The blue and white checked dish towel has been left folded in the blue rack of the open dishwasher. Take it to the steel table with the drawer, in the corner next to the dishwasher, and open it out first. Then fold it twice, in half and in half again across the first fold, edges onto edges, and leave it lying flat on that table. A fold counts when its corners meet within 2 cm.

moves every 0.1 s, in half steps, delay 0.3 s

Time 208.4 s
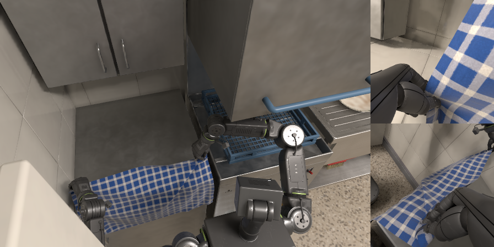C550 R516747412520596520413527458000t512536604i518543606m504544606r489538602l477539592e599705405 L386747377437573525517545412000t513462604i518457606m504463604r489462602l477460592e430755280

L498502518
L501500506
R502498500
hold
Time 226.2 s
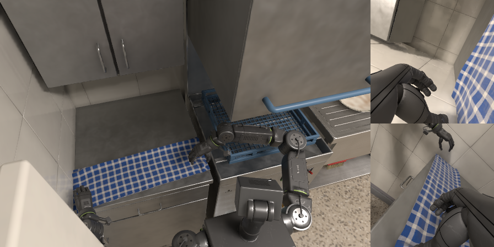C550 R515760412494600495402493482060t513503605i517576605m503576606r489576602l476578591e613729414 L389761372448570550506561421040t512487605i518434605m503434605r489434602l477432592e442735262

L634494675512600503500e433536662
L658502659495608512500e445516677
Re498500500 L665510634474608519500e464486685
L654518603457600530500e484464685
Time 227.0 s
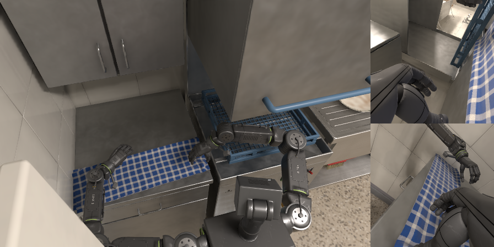C550 R514760412494600495402493482060t513503605i517576605m503576606r489576602l476578591e613728414 L433762426521574564428556459040t512487605i518434605m503434605r489434602l477432592e422741318

L508484499451516545500e536436578
L498480496466508535500e531450553
L498486496480504520500e521472532
L500492498
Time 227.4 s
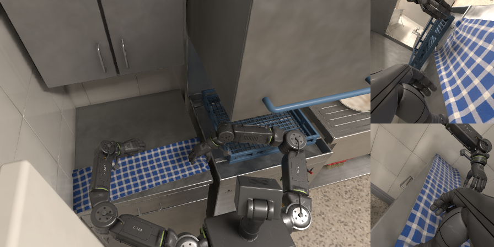C550 R515760412494600495402493482060t513503605i517576605m503576606r489576602l476578591e613728414 L440763428507596528408517464040t512487605i518434605m503434605r489434602l477432592e428728337

L502496498498500504500
hold
hold
hold
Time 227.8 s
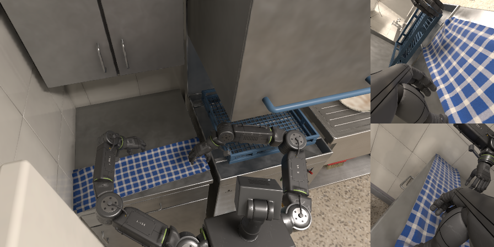C550 R514760412494600495402493482060t513503605i517576605m503576606r489576602l476578591e613729414 L439761427499598520406506465040t512487605i518434605m503434605r489434602l477432592e430725341

R486498495502498500500t500504500i500495500m500495500r500495500l501495501 Lt500505500i500495500m500495500r500495500l500495500
R469498489 L504502498
R436498477504498500500 L504504498498502500500
R409496468506498501500t500504500i500498500l500499500 L502508500
R388496460508498501500t500514499i500493500m500496499e390476494 L504508500498502502500
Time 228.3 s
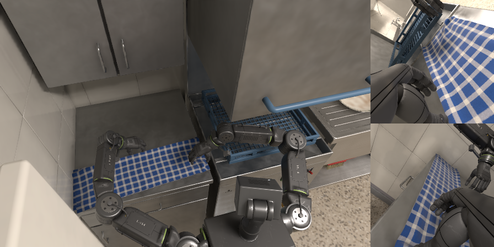C550 R514760412494600495402493481058t513504605i517575605m503575606r489575602l477577591e612729414 L439761427498598520407505465042t512488605i518433605m503434605r489433602l477431592e430725340

R378496457510498503500t500501500i500498500m500499500 L504510500498502502500
R376498455510498503500i501501500m500501500 L504508498498502502500
R376502455510496503500m500502500 L504510498
R380510457510496503500e377500465 L504510500498502500500
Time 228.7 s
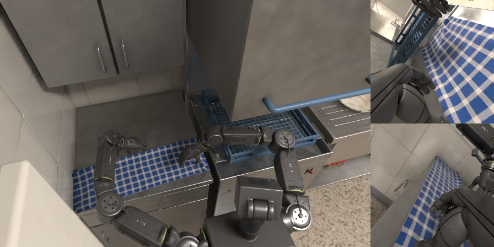C550 R500760407494600498402494480047t513510605i517569605m503570605r489571602l477573592e598726414 L439763427498598519406505466050t512492605i518429605m503430605r489429602l477427592e430725341

R382518459510496503500i500501500e380504457 L506510501498502500500
R385524462510496503500e385510450 L506510501498502500500
R391528462510496501500 L506512501498502500500
R405534466510498501500 L504514500496502500500
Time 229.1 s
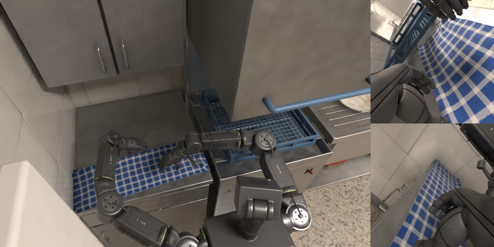C550 R478760400494600503403495477049t513509605i518570605m503571605r489571602l477573592e577724410 L439765427498598518406504467050t512492605i518429605m503430605r489429602l477427592e430725342

R423536472510500501500 L504512500
R446532480 L506510499
R467524488506500501500 L506506499498500500500
R485514494
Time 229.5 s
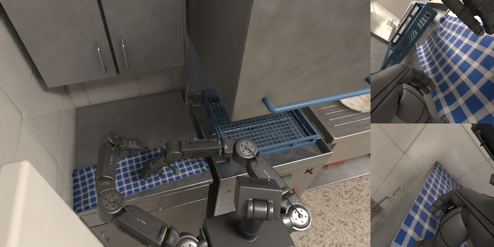C550 R458765394494600508403496475050t513508605i518570605m503571605r489571602l477573592e557726400 L439767428498599516405504468050t512492605i518429605m503430605r489429602l477427592e431726343

hold
hold
hold
R502502496 L500504498498500500500
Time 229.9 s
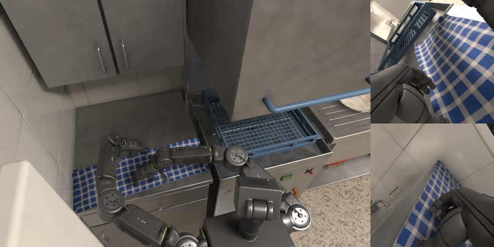C550 R451770392494599511403497475050t513508605i518570605m503571605r489571602l477573592e550730395 L440769428499599514405503468050t512492605i518429605m503430605r489429602l477427592e431726344

R500508496498500500500 L498512500496500500500
R500516496 L496522502492500499500
R498522496496500500500 L494528501490500499500
R500522496 L494528501490500499500
R500520496 L496524500
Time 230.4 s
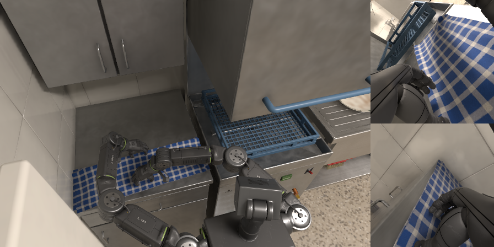C550 R450771392494599511403497475050t513508605i518570605m503571605r489571602l477573592e549730395 L440770428499599513405503468050t512492605i518429605m503430605r489429602l477427592e431727345

R502518496 L500520498
R502516496 L502516498
R502512498 L502512498
L502506498
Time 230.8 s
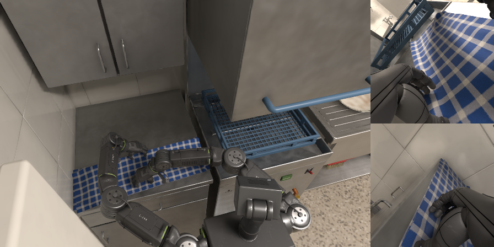C550 R450775391494599510403497475050t513508605i518570605m503571605r489571602l477573592e549733395 L438775428500600508405502468050t512492605i518429605m503430605r489429602l477427592e432729348

R504504498
hold
R502504500t500499500 L502502500498500500500t501500500
R502504500
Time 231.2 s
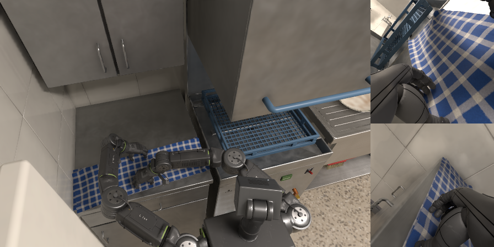C550 R450777391494599510403497475050t513508605i518570605m503571605r489571602l477573592e548734395 L438777428500600508405502468050t512492605i518429605m503430605r489429602l477427592e432730348

hold
Lt501500500
L502502498
R502504498504498500500 L502502498504500502500
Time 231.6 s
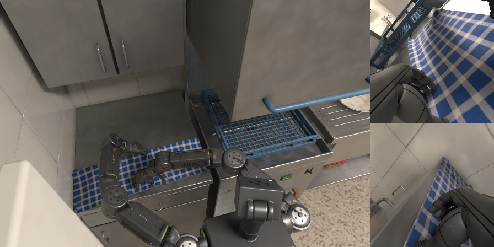C550 R450777391495599510403497475049t512509604i518571605m503571605r489571602l477573592e548734395 L438777428499600507405502468050t512492605i518429605m503430605r489429602l477427592e433730349

R502504498508498501500 L502504498508500505500t502500500
R502504496514500501500 L502504496510500505500
R502504496514500501500t501498500e504498500 L502504496510500505500
L502504498
R502504498504500500500 L502504498504500502500
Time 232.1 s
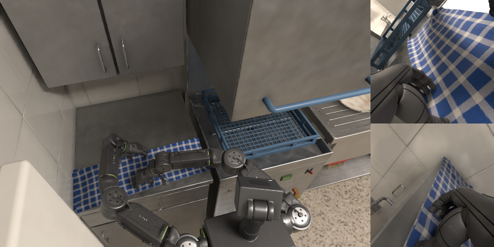C550 R450777391495599513403498474049t512509604i518571605m503571605r489571602l477573592e548734395 L438777428498600510405501468050t512492604i518430605m503430605r489429602l477427592e432730348

hold
hold
Lt500499500
R504504500500500500500 L502504500498500500500
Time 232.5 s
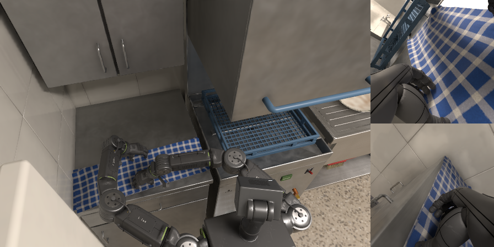C550 R450777391494598518403499474050t512508604i517571605m503571605r489571602l477573592e548733395 L438777428496599513405501468050t513492604i518430605m503430605r489429602l477427592e431729346

R504504502496500500500 L500506500492500499500
R502504502494500499500 L500506502488500497500
R502506502494500499500 L502506502490500497500
hold
hold
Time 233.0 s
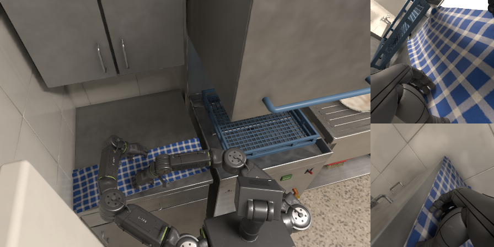C550 R450777391494598517403498474050t512508604i517571605m503571605r489571602l477573592e549733395 L438777428497599511405501468050t513492604i518429605m503430605r489429602l477427592e431730346

L502506500498500500500
Rt501500500
hold
R502504500 L500504498
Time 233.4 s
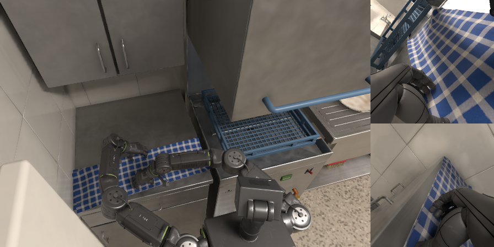C550 R450777391494599515403498474050t512508604i518571605m503571605r489571602l477573592e548734395 L438777428498600508405501468050t513492604i518430605m503430605r489429602l477427592e432730349

R502498500 L500498498t500498500
R502492500t501500501i501499501 L500494498i499499500
R504490500 L502492498
L502492498
R508496499i499501500r500498500l500498500 Lt500501500
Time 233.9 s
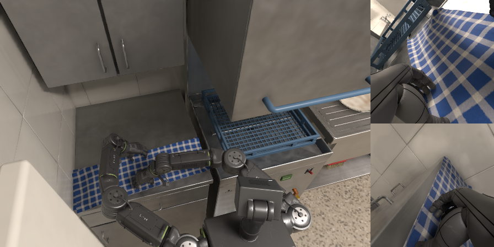C550 R450777391494599515403498474050t513508604i518571605m503571605r489571602l477573592e548734395 L438777428498600507405501468050t513491604i518429605m503430605r489429602l477427592e432730349

R508500499t500508499i499498499m500498500r500495500l500495500 L502498498i501500500
R506508501t500516498i499493499m500496500 L502506498
R504512498t501525495i500487498m500493499r500502500l500501500 L502512498
Rt499494500i500503500m500502500l500505500
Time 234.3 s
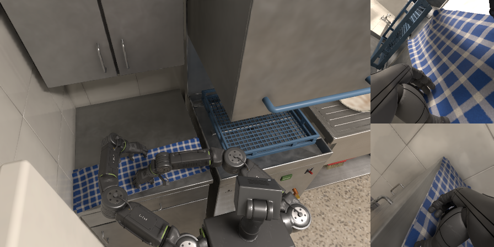C550 R450776391494599515403498474050t513508605i518570606m503571605r489570602l477571592e549733395 L438776428498600507405501468049t513491604i517429605m503430605r489429602l477427592e432729348

Rt499485501i500507500l500504500
Rt499481502i500510501 Li500501500
Rt500486500i501508500
Rt501488500i501507500
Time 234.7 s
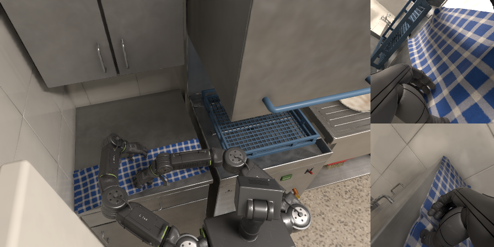C550 R451777391494599515403498474032t513521603i517564605m503568605r489570602l477572592e549734396 L438777428498600508405501468050t512492604i518429605m503430605r489429602l477427592e432730348

Rt501488500i501508500
Ri501508500
Rt501499500i500500501m500497500r500497500l500497500 Lt500497500i500503500m500503500r500503500l500503500
Rt501504500i500496500m500495500r500495500l500495500 Lt500494500i500505500m500505500r500505500l500506500
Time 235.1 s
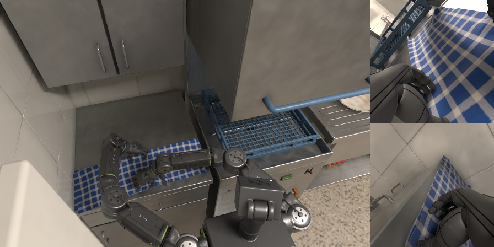C550 R451777391494599515403498474048t512509604i518568605m503571605r489571602l477573592e549734396 L438777428498600508405501468050t512492604i518429605m503430605r489429602l477427592e432730349

Ri500495500r500495500l500495500
Rt501505500m500495500r500495500l500495500 Li500505500m500505500r500505500l500505500
Rt501505500i500495500m500495500r500495500l500495500 Lt501495500i500505500m500505500r500505500l500505500
Rt501505500m500495500r500495500l500495500 Li500505500m500505500r500505500l500505500
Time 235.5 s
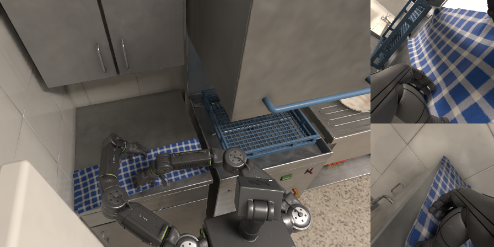C550 R450777391494599515403498474046t512509604i517568605m503567605r489568602l477569592e549734396 L438777428498600508405501468045t512490604i517431605m503433605r489433602l477432592e432730349

Ri500495500m500495500r500495500l500495500 Lt500496500i500505500m500505500r500505500l500505500
Rt501504500i500495500m500495500r500495500l500495500 Lt500496500i500504500m500505500r500506500l500505500
Rt501504500i500495500m500495500r500495500l500495500 Lt500496500i500505500m500505500r500505500l500505500
Rt501504500i501495500m500495500r500495500l500495500 Lt500496500m500505500r500506500l500505500
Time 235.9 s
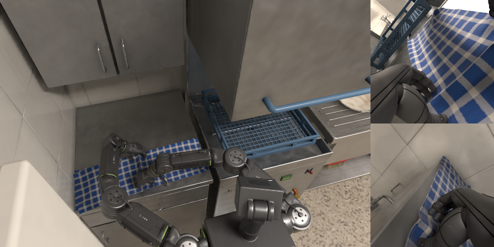C550 R451777391494599515403498474036t512514604i517564605m503561605r489561602l477562592e549734396 L438777428498600508405501468036t512486604i517436605m503439605r489439602l477438592e432730349

Rt500504500i501495500m500495500r500495500l500495500 Lt500496500i500504500m500505500r500506500l500505500
Rt500504500i501495500m500495500r500495500l500495500 Lt500496500i500504500m500505500r500506500l500505500
Rt500504500i500494500m500495500r500495500l500495500 Lt500495500i500504500m500505500r500506500l500505500
Rt500504500i500494500m500495500r500495500l500495500 Lt500495500i501504500m500505500r500506500l500505500
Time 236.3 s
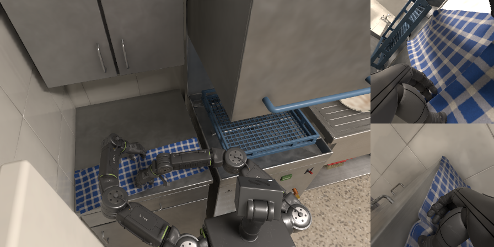C550 R451777391494599515403498474028t512517604i517560605m503556605r489556602l477557592e549734396 L438777428498600508405501468028t512483604i517440605m503444605r489445602l476444592e432730349

Rt501504500i500494500m500495500r500495500l500495500 Lt500495500i501504500m500505500r500506500l501505500
Rt501505500i500494500m500495500r500495500l500495500 Lt500495500i500504500m500505500r500506500l501505500
Rt500505500i500494500m500495500r500494500l500495500 Lt500495500i500504500m500505500r501506500l500505500
Rt500505500i500494500m500494500r500494500l500495500 Lt500495500i500504500m500505500r501506499l500505500
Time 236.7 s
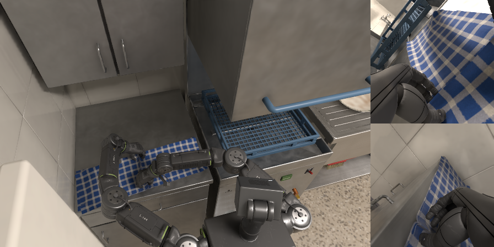C550 R450777391494599515403498474017t512522604i517554606m503549605r489549602l477550592e549734396 L438777428498600508405501468018t513478604i518444605m503451605r489453603l476451592e432730349

Rt500505500i500494500m500494500r500494500l500494500 Lt500494500i500504500m500505500r500505499l500505500
Rt500506500i501493499m500494499r500494500l501495500 Lt500493500i500505500m500506500l500505500
Rt501506500i501498499m500494499 Lt500497500i500505500m500506500
Lt500497499i500506500
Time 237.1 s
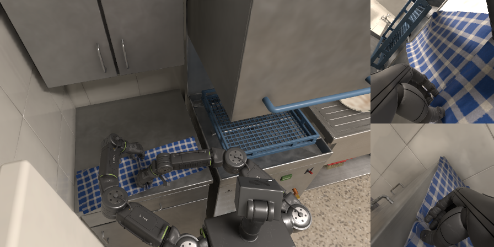C550 R450777391494599515403498474009t512525605i517549606m503544606r489543603l476544592e549734396 L438777428498600508405501468012t513476605i518448605m503456606r490459603l477456592e432730349

Rt503519494i499488496m501493497 L500508500i500506500m501502499
Rt505534483i498479491m501489493 Li500506500
Rt508542473i497473487m502486491 Li500507499
Li500507498
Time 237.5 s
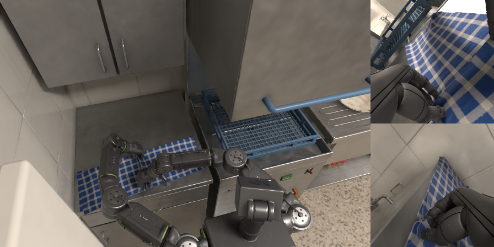C550 R451777391494599515403498474004t511528605i518547606m503541607r489538603l477540592e549734396 L438777428498600508405501468007t513476605i518453606m503460606r489461602l476460592e432730349

Rt507541473 Lt500481494i499510496m500506497
Rt508542473i497477487m502484491 Lt503466484i498517491m501510494
Lt505457474i497523487m501514492
Ri497476487
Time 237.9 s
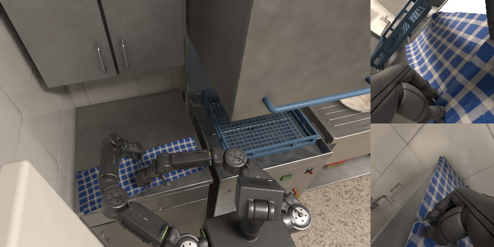C550 R451777391494599515403498474000t511529605i518542605m503542607r489539603l477540592e549734396 L438777428498600508405501468004t514475605i518458606m503459606r489462602l476460592e432730349

Rt508543473
Lt505461475i497524487m502514492
Rt508544472i497476486
Rr501499499 Lt505460475
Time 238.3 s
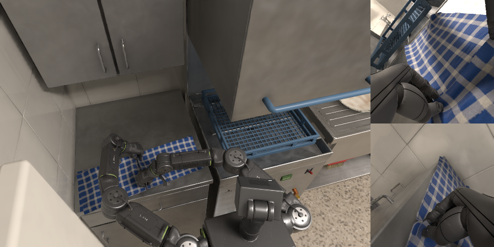C550 R450777391494599515403498474000t511529605i518541605m503541607r489539603l477540592e549734396 L438777428498600508405501468000t514470604i518458605m504460606r489462602l476460592e432730349

Li497524486
Lt505459474
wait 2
R502496500498500502500 L502496500502500502500
R500482500496500504500 L504482500506498503500
R498454500493502507500 L508454499512498505500
R498428496491502513500 L512426497515496508500
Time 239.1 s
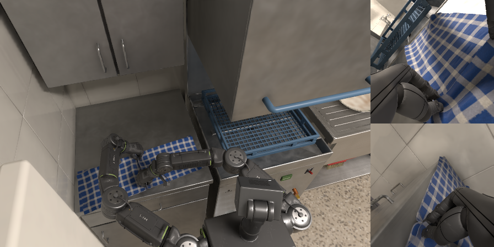C550 R450777391494599515403498474000t511529605i518541605m503541607r489540603l477540592e549734396 L438777428498600508405501468000t514469604i518458605m503461606r489462602l476460592e432730348

R499408494490502519500 L515406495517494510500
R494400495490502523500e514468503 L511400495519492510500
R490398497493504525500e514454497 L502398496517492510500
R486396495495504530500e514454497 L492398495517490508500
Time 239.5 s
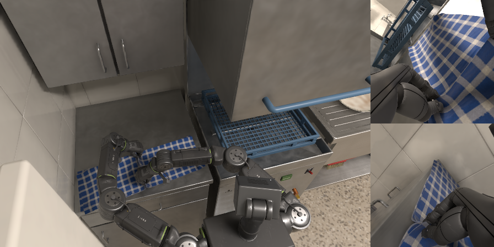C550 R449769391489599510403492475000t511529605i518541605m503542607r489539603l477540592e551731397 L439769429495599514406500466000t514469604i518458605m503461606r489462602l476460592e431725344

R487398493497504532500e516456498 L487398493515488508500
R487398493496504534500e517456496 L483398490515486508500
R485398492498504536500e515460494 L483398490513486507500
R485398492498504536500e511466493 L483398492513486507500
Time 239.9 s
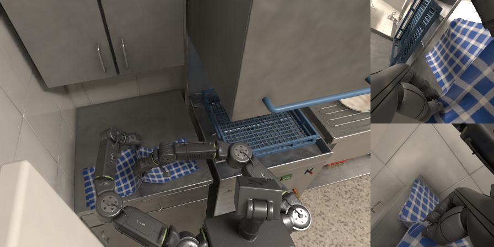C550 R447751391474596507406476478000t511529605i518541605m503542607r489539603l477540592e554723397 L438751428488596524408498461000t514469604i518458606m503461606r489462602l476460592e431719339

R485398490498504536500e509464489 L483398492515486508500
R485400492496504536500e505466486 L483398492517486510500
R485400490496504536500e501472486 L481400490519486510500
R485400492496504536500e497478486 L481398490521486512500
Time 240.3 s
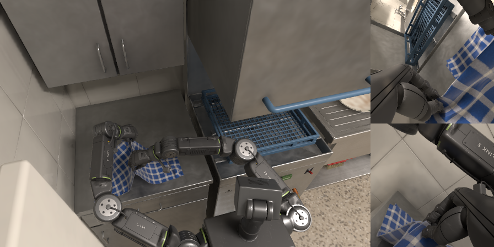C550 R443733390455589506412457481000t511529605i518541605m503542607r489539603l477540592e557716395 L435734427482593531412498453000t514468604i518458606m503461606r489462602l476460592e433713336

R485400492496504536500 L481400492521484512500
R485402492494504534500 L481400492521484512500e521462492
R485404490494504534500 L483404492519484512500
R487412493495504532500e486482476 L483412492517486512500
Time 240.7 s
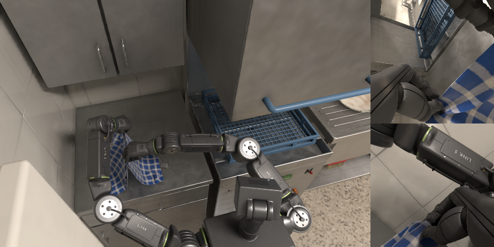C550 R439715389437578506423439484000t511529605i518541605m503542608r489540603l477540592e557711393 L430716426473588539416499446000t515468604i518457606m503461606r489462602l476460592e435708334

R489430493497504526500e488482477 L487430493513490509500
R493452493498502518500e490486481 L492452495511492507500
R498474496499502510500e493494489 L498472498
Re496498496 L500488498
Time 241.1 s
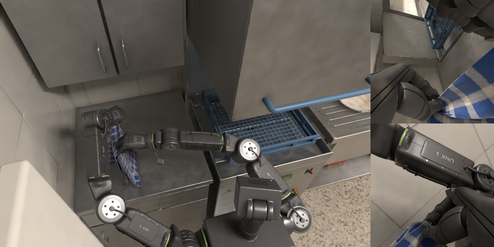C550 R436701388425566506434426487000t511530605i518542605m503543608r489540603l477540592e556708390 L427701425465582545421500439000t515468604i518457606m503462606r489462602l476460592e438703333

hold
hold
hold
hold
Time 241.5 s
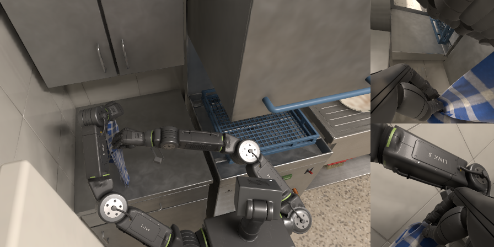C550 R434694387420560506440421489000t511530605i518542605m503543608r489540603l477540592e555706388 L425695425461579547423500436000t515468604i518457606m503462606r489462602l476460592e440700333

hold
R504498496
hold
hold
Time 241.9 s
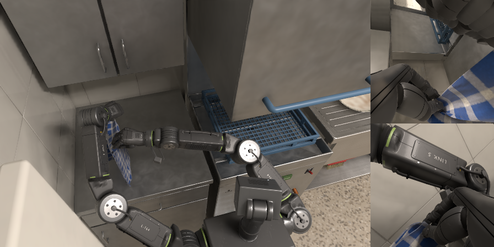C550 R434694387420560506440421489000t511530605i518542605m503543608r489540603l477540592e555706387 L425695425461579547423500436000t515468604i518457606m503462606r489462602l476460592e439700333

hold
hold
hold
hold
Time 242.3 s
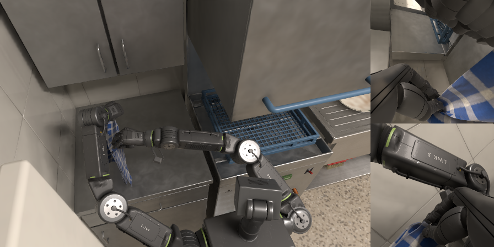C550 R434694387420560506440421489000t511530605i518542605m503543608r489540603l477540592e555706387 L425695425461579547423500436000t515468604i518457606m503462606r489462602l476460592e439700333

hold
hold
hold
hold
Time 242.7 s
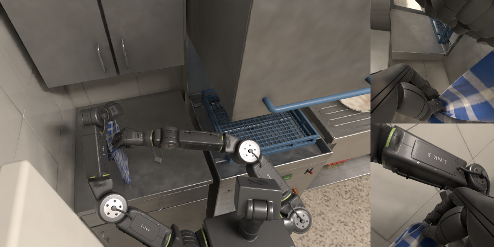C550 R434694387420560506440421489000t511530605i518542605m503543608r489540603l477540592e555706387 L425695425461579547423500436000t515468604i518457606m503462606r489462602l476460592e439700333

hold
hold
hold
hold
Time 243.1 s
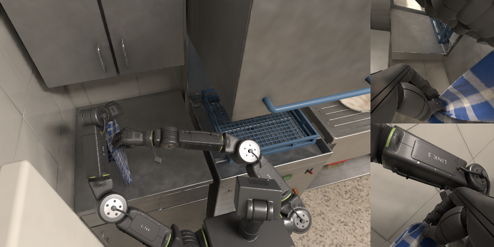C550 R434694387420560506440421489000t511530605i518542605m503543608r489540603l477540592e555706387 L425695425461579547423500436000t515468604i518457606m503462606r489462602l476460592e439700333

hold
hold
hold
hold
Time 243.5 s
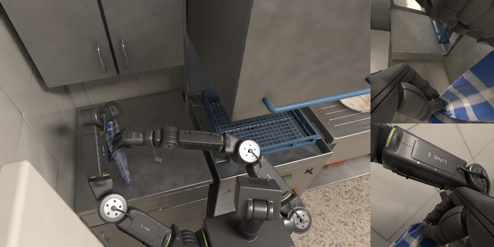C550 R434694387420560506440421489000t511530605i518542605m503543608r489540603l477540592e555706387 L425695425461579547423500436000t515468604i518457606m503462606r489462602l476460592e439700333

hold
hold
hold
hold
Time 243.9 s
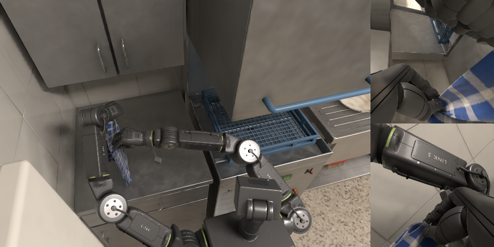C550 R434694387420560506440421489000t511530605i518542605m503543608r489540603l477540592e555706387 L425695425461579547423500436000t515468604i518457606m503462606r489462602l476460592e439700333

R512504499500498496500 L512502501498502500500
R522510502501498492500 L522508504494504497500
R539518508500496484500 L541520510488506497500
R555528514500494478500e537496528 L557528514483508494500
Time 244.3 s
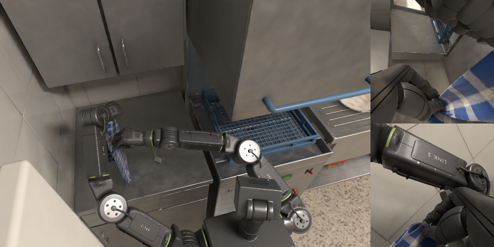C550 R435694387421560506439421489000t511530605i518542605m503543608r489540603l477540592e555706388 L426695425461579547423500436000t515468604i518457606m503462606r489462602l476460592e439700333

R567536517499492472500e545496533 L569536517481510494500
R573542518499492468500 L575540518479510492500
R573546516499492468500 L575548518481508492500
R571552515501494468500 L575554518483508494500
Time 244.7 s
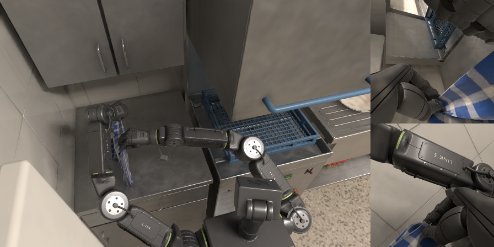C550 R442699390428569504431429486000t511530605i518542605m503543608r489540603l477540592e562705392 L434700427465584542420497440000t515468604i518457606m503462606r489462602l476460592e441700336

R571558517503496470500 L573560518485508494500
R571564517503496472500 L573562516486506497500
R571566517503498472500 L573564516486506497500
R571566515503498472500 L575566518488506497500
